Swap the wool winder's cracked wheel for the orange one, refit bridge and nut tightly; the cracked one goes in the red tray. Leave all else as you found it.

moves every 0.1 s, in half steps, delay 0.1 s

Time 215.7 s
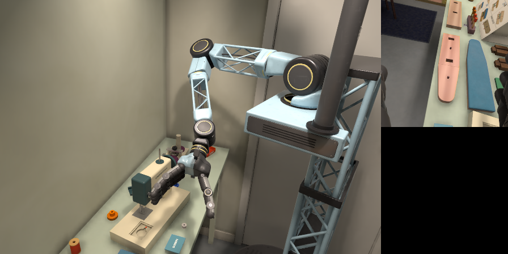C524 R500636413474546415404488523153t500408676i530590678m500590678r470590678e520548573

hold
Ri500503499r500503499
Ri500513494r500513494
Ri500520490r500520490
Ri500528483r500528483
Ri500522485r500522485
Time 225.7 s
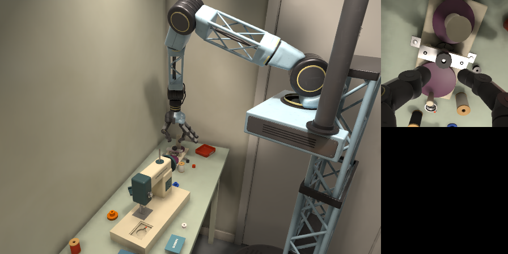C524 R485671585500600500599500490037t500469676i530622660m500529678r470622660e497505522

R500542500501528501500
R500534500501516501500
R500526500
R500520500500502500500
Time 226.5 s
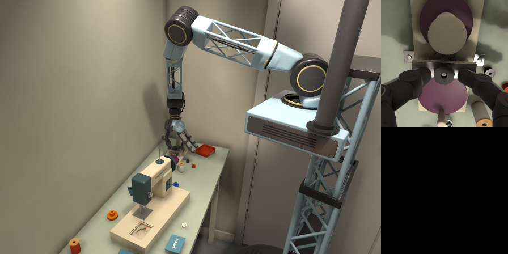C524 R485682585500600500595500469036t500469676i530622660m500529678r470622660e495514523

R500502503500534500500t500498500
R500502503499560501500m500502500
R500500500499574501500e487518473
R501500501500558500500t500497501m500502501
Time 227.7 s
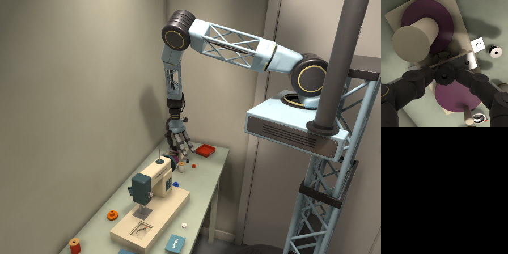C524 R485681586500600500571500429027t500474676i530621660m500524678r470621660e492518518

R500502500500496500500t500536481i500495504m500448467r500495504
R500500500500478500500i500494505r500494505
R500500500500458500500t500535482i500495504m500449468r500495504
R500500500500448500500i500496503r500496503
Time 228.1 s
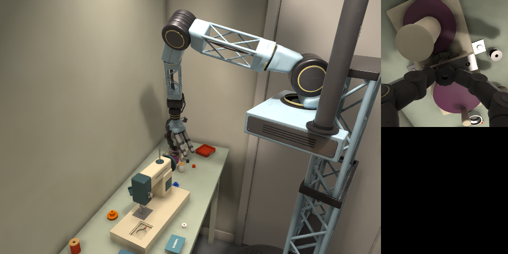C524 R485682586500600500577500436022t500477675i530613667m500522677r470613667e492518519

R500498500500444500500
R500498500500432500500
R501498501500420500500
R503498500501412501500i500498501r500498501
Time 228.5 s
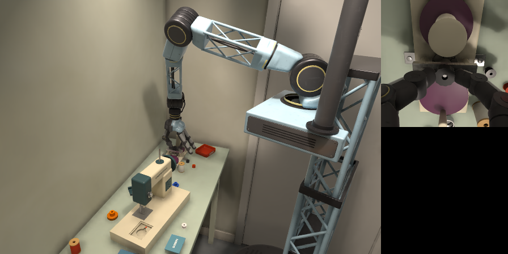C524 R485682586500600500597500475022t500477675i530609669m500522677r470609669e495515523

R501498501501412501500e519480535
R501498501500412500500
R501498501500418500500t500527488i500499500m500459479r500499500
R501498501500446500500t500509497i500500501m500485495r500500501
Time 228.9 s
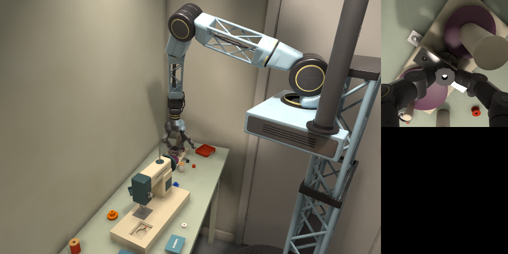C524 R485682585500600500593500536022t500477675i530607671m500522677r470607671e498511530

Rt500499500i500501500m500499500r500501500
Rm500501500
R500500500
Rt500500499m500500499
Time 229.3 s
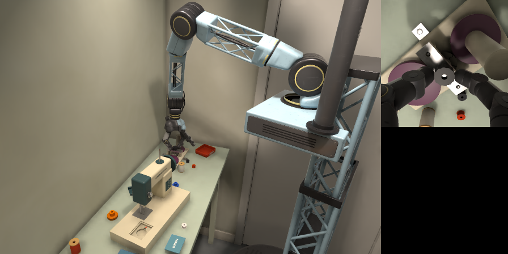C524 R485682586500600500586500550027t500474675i530608670m500524678r470608670e500510533

Rt500498500m500502500
Rt500497500m500504500
Rt500497500
Ri500502499r500502499
Ri500508494r500508494
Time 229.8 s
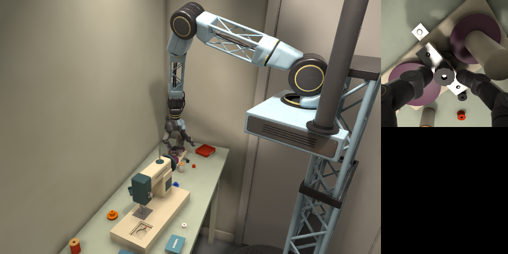C524 R485682586500600500587500550033t500471675i530608670m500527677r470608670e500510533

R500498500500512500500t500498500i500511492m500501500r500511492
R500496500500530500500t500498501i500509493r500509493
R501496499500560500500m500501501
R500498497499586501500i500505496r500505496
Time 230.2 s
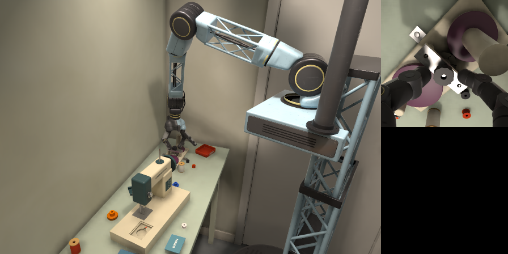C524 R485681586500600500593500538036t500469675i530615665m500528678r470615665e499510532

R500500500500598500500i500505496r500505496
R499500499500594500500i500505496r500505496
R496500487500562500500i500505496r500505496
R491500477500528500500i500505495r500505495
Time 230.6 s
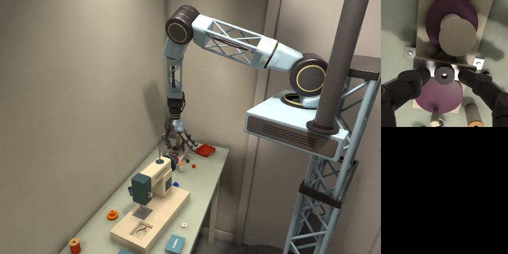C524 R485681585500600500597500474038t500468676i530620661m500529678r470620661e495513524

R483498483
R475498497i500504496r500504496
R489500514i500503497r500503497
R509502525i500503497r500503497
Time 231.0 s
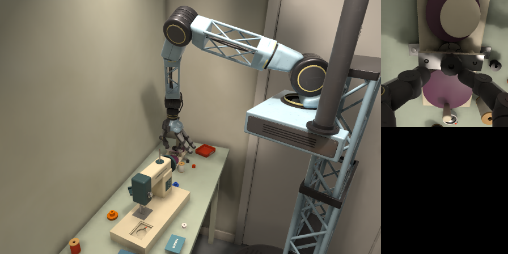C524 R481681583500600500595500469038t500468676i530620661m500530679r470620661e494514520

R514500537m500499499
R509498542i500503497r500503497e504510521
R521500524i500503497r500503497
R542500500i500503497m500496499r500503497
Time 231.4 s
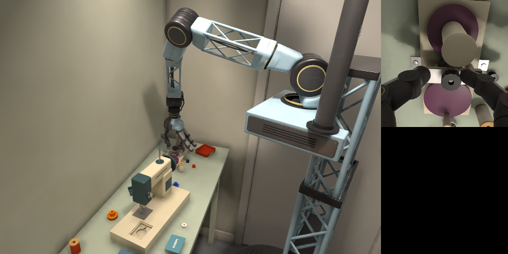C524 R483681590500600500595500469040t500468676i530618663m500531678r470618663e494516524

R532500478i500503497m500499500r500503497
R500498469
R484500456
R490502453
